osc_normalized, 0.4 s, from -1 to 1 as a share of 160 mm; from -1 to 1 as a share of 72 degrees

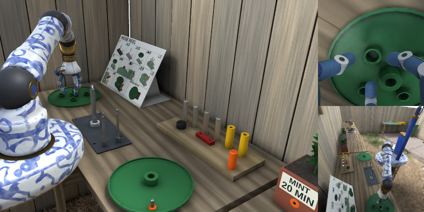R 368 540 67, 0 -1 -100, -5 100 -1, 50, tips 0 -33 147, 28 17 146, -29 16 147. Base. Camera -22 -800 613, 50 75 -42, 84 -55 2

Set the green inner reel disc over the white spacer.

[-0.003, 0.005, -0.043, 0.004, -0.002, -0.013, 0.30, 0.000, 0.000, 0.000, 0.000, 0.000, 0.000, 0.000, 0.000, 0.000, 0.000, 0.000, 0.000]
